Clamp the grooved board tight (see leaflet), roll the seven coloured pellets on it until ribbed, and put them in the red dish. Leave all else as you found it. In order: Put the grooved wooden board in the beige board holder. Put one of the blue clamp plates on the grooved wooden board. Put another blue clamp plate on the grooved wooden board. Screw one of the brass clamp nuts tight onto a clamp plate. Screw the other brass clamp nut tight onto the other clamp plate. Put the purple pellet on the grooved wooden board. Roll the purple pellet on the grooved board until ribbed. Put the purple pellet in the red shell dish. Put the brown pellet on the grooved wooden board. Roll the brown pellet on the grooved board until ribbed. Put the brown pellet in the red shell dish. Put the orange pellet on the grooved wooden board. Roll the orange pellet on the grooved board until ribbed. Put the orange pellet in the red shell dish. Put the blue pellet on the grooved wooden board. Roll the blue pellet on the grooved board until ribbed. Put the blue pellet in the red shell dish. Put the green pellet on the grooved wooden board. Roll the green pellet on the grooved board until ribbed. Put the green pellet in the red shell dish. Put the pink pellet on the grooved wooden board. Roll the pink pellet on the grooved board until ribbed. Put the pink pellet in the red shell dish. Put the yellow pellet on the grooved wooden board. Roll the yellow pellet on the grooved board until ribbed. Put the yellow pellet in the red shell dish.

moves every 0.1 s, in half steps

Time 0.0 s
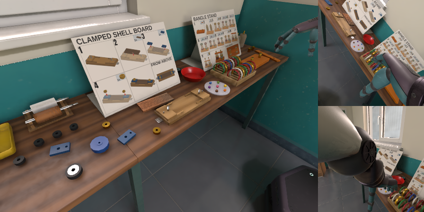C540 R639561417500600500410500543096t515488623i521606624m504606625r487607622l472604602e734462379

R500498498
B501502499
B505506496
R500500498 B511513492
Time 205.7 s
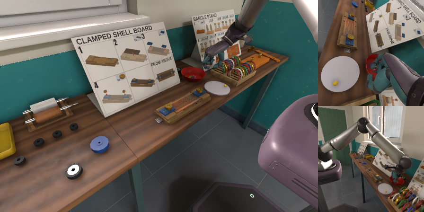C540 R568594437500600501401500484009t518530606i518564608m507543574r490540566l479540560e572487381

R595534430
R580548441500502500500
R558556456
R538552470
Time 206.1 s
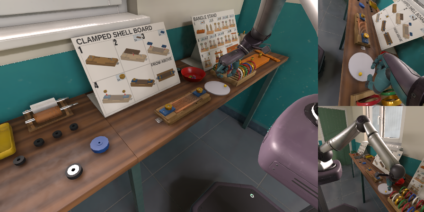C540 R582601427500600501401500486009t518530606i518565608m507543574r490540566l479540560e577487382

R520536484
R510518492
hold
hold
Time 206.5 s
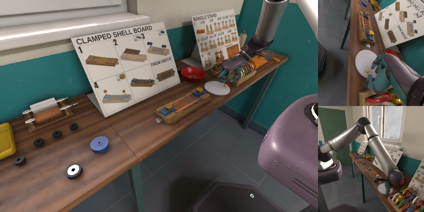C540 R585606425500600500401500486009t518530606i518565608m507543574r490540566l479540560e578490384

R497508493
R494518490
R492528490
R496528493
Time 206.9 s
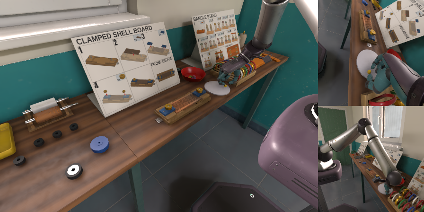C540 R584609424500600500401500486009t518530606i518565608m507543574r490540566l479540560e578491385

R497520495
R500510498
hold
R500500498t500505500i500495500
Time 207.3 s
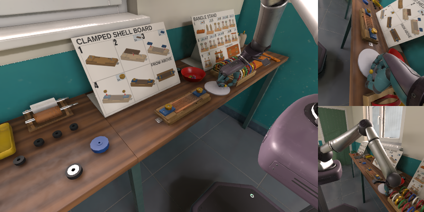C540 R584611424500600500401500486009t518530606i518565608m507543574r490540566l479540560e578492386

hold
Ri500495500
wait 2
Rt500498499i500498499m500500499r500500499
Rm500500498r500500498l500500498
R500498498t500499500m500500497r500500497
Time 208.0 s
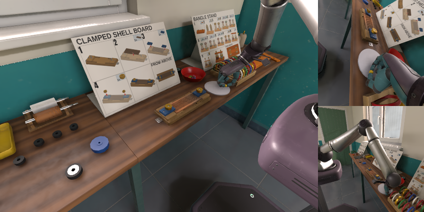C540 R584611424500600500401500486003t518533606i518558607m507543573r490540565l479540559e578492386

R500496498l500500498
R500490498i500499500m500500498
R500482498l501500499
R500464498t500501500i500499500r500501499
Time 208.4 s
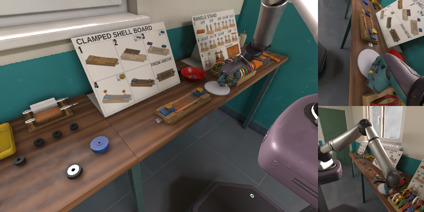C540 R584610424500600500401500486002t518533606i518557607m507543571r490540563l478540557e578492385

R495444495i500499500
R477426484500494500500
R453420466498488500500i500499500
R420438446500480500500
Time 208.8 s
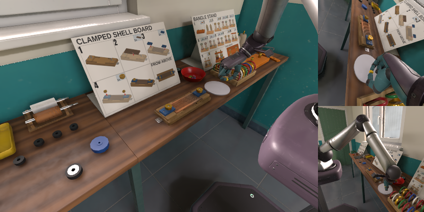C540 R581600422500600500401500483001t518534606i519557607m507543570r490541563l479540557e575484380

R395464430498474500500i500499500e452448441
R381486420500470500500
R376496417500468500500m500500501r500500501
R378498418500468500500l500500501
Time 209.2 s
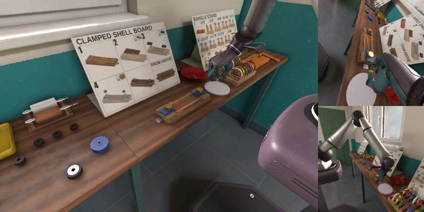C540 R563595410500600500405500468001t518534606i519556607m507543571r490541563l479540557e567476370

R376498417500468500500m500500502
R378498418498470500500r500499501
R378500418500470500500l500500501
R383504421500470502500
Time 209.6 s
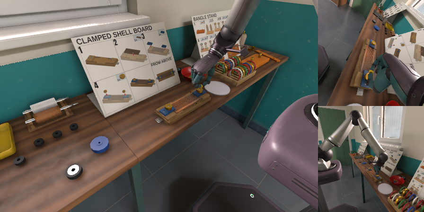C540 R542595396501600500412501452001t518534606i519556607m507543572r490540564l479540558e558473361

R390512425500472502500r500500501
R407528435500474502500
R424544447500478500500
R451552466
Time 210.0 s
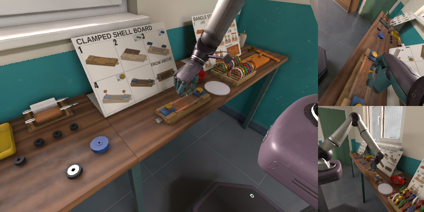C540 R526599385500600500421500439001t518534606i519556607m507543572r490540565l479540558e551475356

R474550481500492500500m499500501
R492534492
R499518498
hold
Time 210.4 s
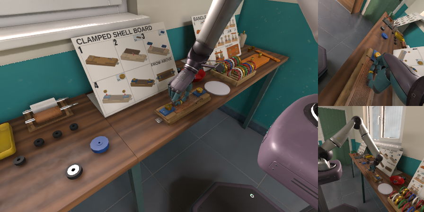C540 R522606383501600500423501436000t518534606i519556607m506543573r490540565l479540558e547479358

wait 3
Ri500501500
Rt500498500i500504500m500500501r500500501l500499501
Ri499506500
hold
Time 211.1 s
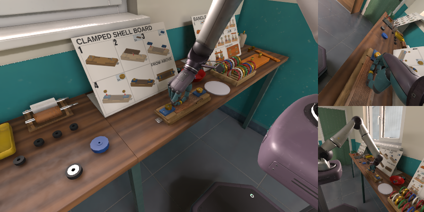C540 R522606383500600500423500436003t518533606i519559607m506543574r490540566l478539559e547479358

hold
R502498499
R502488499
R502480500t500502500i500499500
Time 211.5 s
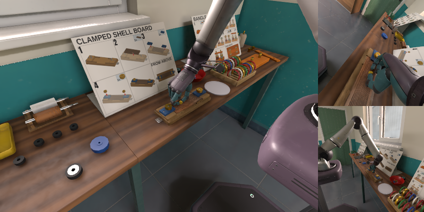C540 R522605383500600500423500436005t518532606i518562608m506543574r490540566l478539559e547479358

R499476498t500504499i500497499
R495482495t500504500i501496500
R494490492i501496500
R494500492t500502501i500496501
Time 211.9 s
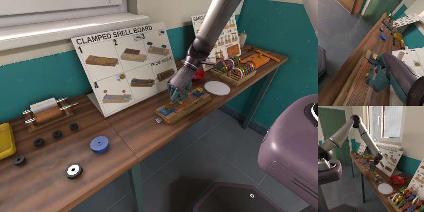C540 R521603382500600500423500436000t518536606i519558608m506543574r490540566l478539559e548477356

R497510495
R502518499t500498500i500499500
R516514510t500503497i501495497m500501499r500500499l501501499
R529508523t500501500i500499500m500501501r499500500l501500500
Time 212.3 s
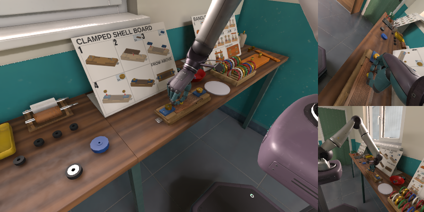C540 R522605382501600500423500436000t518538605i519555607m506543573r490540565l479539559e547478357

R547502536t500502499i500496499m500501500r500500499
R555500544t500500501i500502501m500500501r500500501l500500501
R557500544t500499501
R547500536
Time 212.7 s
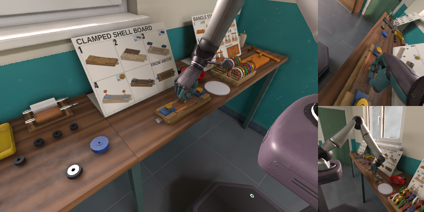C540 R530605389500600500423500436000t518538606i519556607m506544574r490540566l479539560e550480361

R520500513
R490500489i499501501
R462498468
R449498457
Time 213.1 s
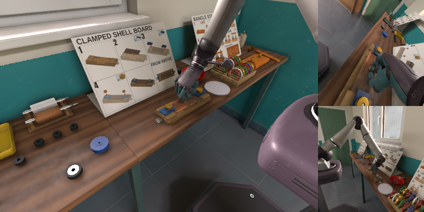C540 R528605388500600500423500436000t518537606i519556608m506544574r490540566l479539560e550480362

R447498455
R456500461
R483500484
R512500509
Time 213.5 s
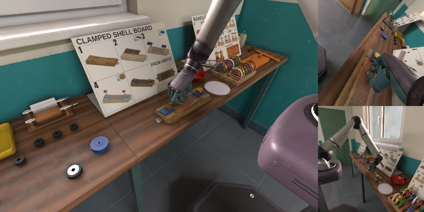C540 R522605383501600500423501436000t518537606i518557608m506544574r490540566l479539560e547479357

R540500532
R554500542t500501500e525508533
R558498542
R550496539i500499499
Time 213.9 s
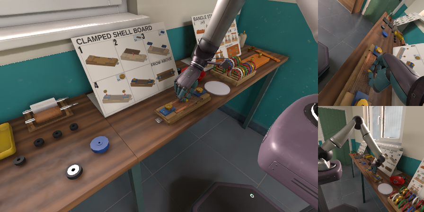C540 R530605389500600500423500436000t518538606i518557608m506544574r490540566l479539560e550480362

R531488524
R507480504
R469480474
R440488449
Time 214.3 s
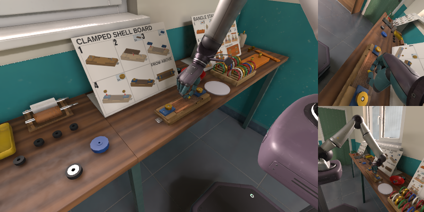C540 R530603389500600500423500436000t518538606i519556608m506544574r490540566l479539560e552479362

R440506449
R463518467
R502518500
R533510526
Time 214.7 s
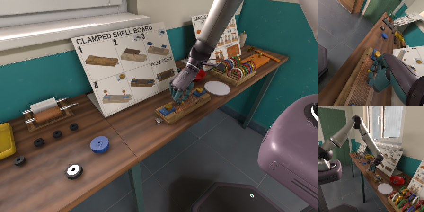C540 R524605385501600500423501436000t518538606i519556608m506544574r490540566l479539560e548479359

R554502542
R558500542
R530500520
R496500493i500501501
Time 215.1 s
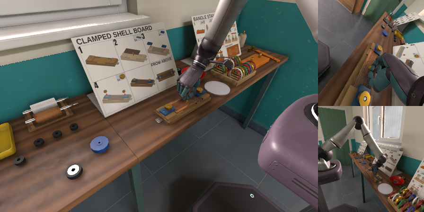C540 R532605391500600500423500436000t518538606i519556607m506544574r490540566l479539560e551480363

R468498472
R459496466t500496500i499505501
R469488474
R486480489t500494500i499508500
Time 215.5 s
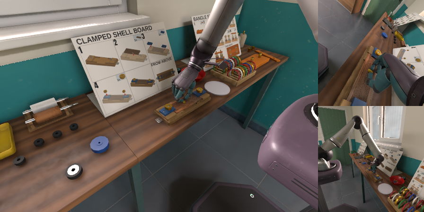C540 R526604386501600500423500436002t518535606i518560608m506544574r490540566l479539560e549479360

R508476518t500494501
R524480539i500503500
R523488540t500498500
hold
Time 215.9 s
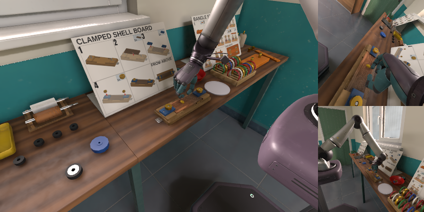C540 R528602391500600500423500436008t518530607i518564608m506544574r490540566l479539560e550478360

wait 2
R502498499
hold
R498498491
R489498477
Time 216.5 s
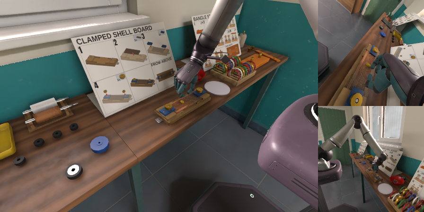C540 R528601391500600500423500436008t518531606i518564608m506544574r490540566l479539560e550479361

R480502464
R477510460
R483518469
R490528481
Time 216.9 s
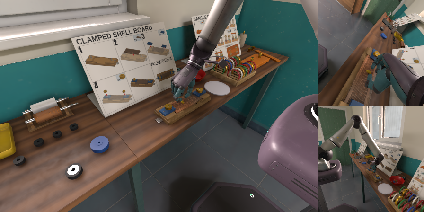C540 R525603385501600500423501436008t518531606i518564608m506544574r490540566l479539560e549478358

R497526493500500502500t500505500i500495500
R500518498
R502508499i501494500
hold
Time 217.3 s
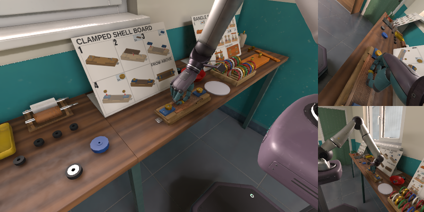C540 R524606385500600500423500436001t518535606i518559608m506543574r490540566l479539560e548480360

hold
Rt500497500
Rt500498499i500498499m500500499r500500498l500500499
Rm500500498l500500498
R502498500i500498499m500500497r500500497
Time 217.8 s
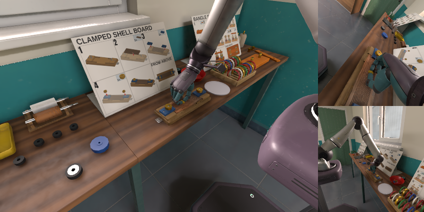C540 R524607384500600500423500436001t518534606i519557608m506543573r490540565l479539559e548480360

R502496500t500501500l500501498
R502492500
R502486499i500499500m500500499r500501499
R502474500500502500500
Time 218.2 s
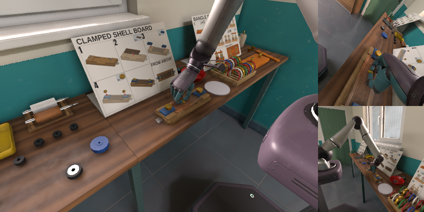C540 R525606385500600500423500436000t517534606i519556607m506543571r490540563l478540557e548479359

R503456503500504500500t500501500i500499500
R510448527500520500500i500499500
R522452563500546500500
R534468600500574500500i500499500
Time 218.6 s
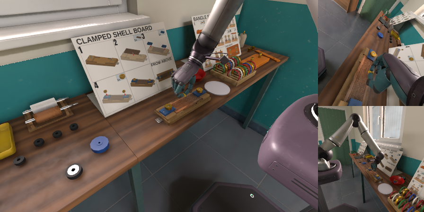C540 R525598388500600500417500444000t518535606i519555608m506543570r490541563l478540557e551475357

R542482625500594500500
R546494636500604500500m500500501r500500501
R549498641500608500500l501499501
R549500641500608500500m500500502
